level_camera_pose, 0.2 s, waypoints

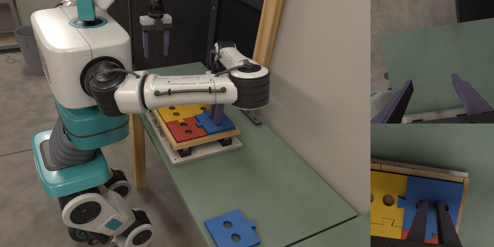R 140 633 868, 0 100 0, 40 0 -92, 17. L -101 576 1276, 0 100 0, 91 0 40, 80. Base. Camera 707, 3 60 80, 100 -5 0
R535658467500600500540500408017 L475644569500600500591500540080 B500500500

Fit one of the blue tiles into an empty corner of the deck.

R535659467500600500540500408016 L475644569500600500592500540080
